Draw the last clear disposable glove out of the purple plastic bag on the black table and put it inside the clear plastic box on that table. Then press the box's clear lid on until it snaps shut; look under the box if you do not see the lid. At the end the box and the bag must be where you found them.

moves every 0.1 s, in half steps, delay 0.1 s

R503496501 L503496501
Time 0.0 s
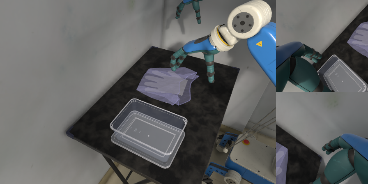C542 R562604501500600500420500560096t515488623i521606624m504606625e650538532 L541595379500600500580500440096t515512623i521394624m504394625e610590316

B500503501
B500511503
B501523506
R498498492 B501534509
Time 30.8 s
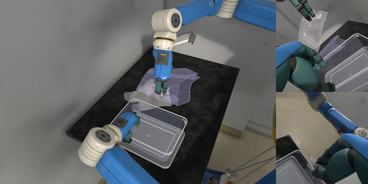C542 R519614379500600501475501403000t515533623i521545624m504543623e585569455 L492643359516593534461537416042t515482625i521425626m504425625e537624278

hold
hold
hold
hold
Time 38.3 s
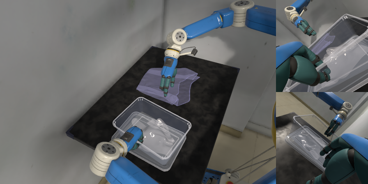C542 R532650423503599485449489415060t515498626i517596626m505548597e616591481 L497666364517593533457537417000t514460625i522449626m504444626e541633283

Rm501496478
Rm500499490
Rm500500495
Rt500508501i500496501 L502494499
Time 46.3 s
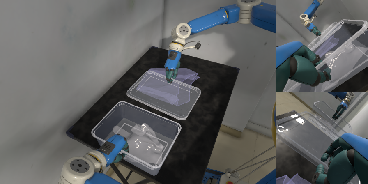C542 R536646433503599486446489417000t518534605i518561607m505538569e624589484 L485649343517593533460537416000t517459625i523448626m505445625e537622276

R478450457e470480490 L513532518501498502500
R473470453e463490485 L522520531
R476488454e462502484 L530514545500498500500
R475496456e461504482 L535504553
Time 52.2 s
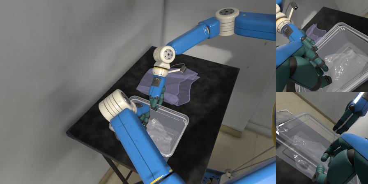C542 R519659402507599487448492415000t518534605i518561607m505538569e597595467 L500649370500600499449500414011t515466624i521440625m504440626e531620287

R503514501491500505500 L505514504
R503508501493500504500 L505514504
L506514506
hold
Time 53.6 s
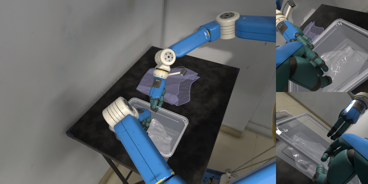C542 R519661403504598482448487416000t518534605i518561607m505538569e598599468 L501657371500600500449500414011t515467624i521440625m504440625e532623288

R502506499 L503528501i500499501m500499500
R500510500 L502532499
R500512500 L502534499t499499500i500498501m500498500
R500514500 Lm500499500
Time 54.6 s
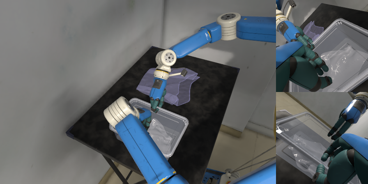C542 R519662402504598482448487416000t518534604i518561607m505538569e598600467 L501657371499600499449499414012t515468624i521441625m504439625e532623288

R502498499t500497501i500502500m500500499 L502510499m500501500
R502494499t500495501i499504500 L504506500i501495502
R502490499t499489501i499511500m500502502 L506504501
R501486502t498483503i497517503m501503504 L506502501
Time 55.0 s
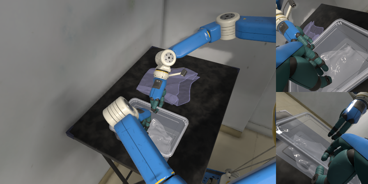C542 R519662402505598482448487416006t517531605i518564607m505538569e599599468 L501657371500600499449499414011t515466624i521440625m504440625e532623288

R503476501t498486503m501503503 L506498501
R504464502t499491503i499508503m500503503 L506488501i500495501
R508450505e505466511 L504470500t500501500
R515442509m500502502 L502452499i500500499
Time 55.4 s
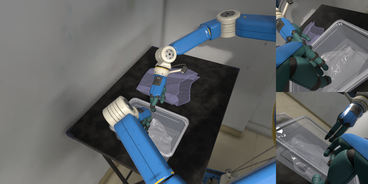C542 R519656403504598482448487416032t516514609i515580611m506542573e599595469 L502655371501600499449500414013t515466624i522436627m504440625e532622288

R529438517 L500444488i500503499
R543436528 L497442476i500503499
R553434536 L492442456
R555434539 L486444438i500501500
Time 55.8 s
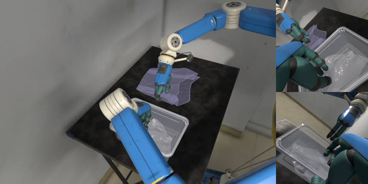C542 R525645407504598482448487416033t516514610i516580611m506543574e604589474 L501645368500600500449500414012t515467624i522438625m504440625e531619286

R557434540 L483446426
R553438536e550464528 L482448424
R535460523 L483448426
L483450431
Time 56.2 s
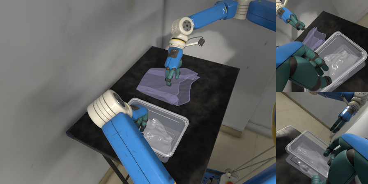C542 R535632414504598482448487416033t516514610i516580611m506543574e615582481 L497635354500600500449500414012t515467624i522439626m504440625e531613278

R503498501 L489466455
L496486482
hold
hold
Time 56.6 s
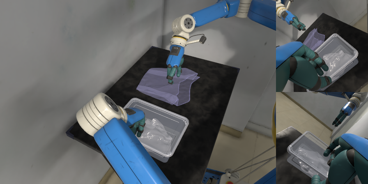C542 R536632415504598482448487415033t516514610i516580611m506543574e617581482 L495629346500600500449500414012t515467624i522439626m504440625e532609273

hold
hold
hold
hold
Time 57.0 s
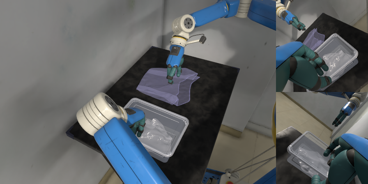C542 R536632415504598482448487415033t516514610i516580611m506543574e617581482 L495629346500600499449500414012t515467624i522439626m504440625e532609273

hold
hold
hold
hold
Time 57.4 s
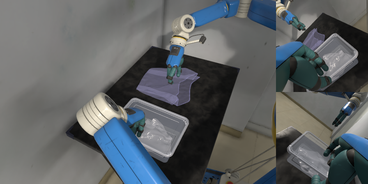C542 R536632415504598482448487415033t516514610i516580611m506543574e617581482 L495629346500600499449500414012t515467624i522439626m504440625e532609273

done
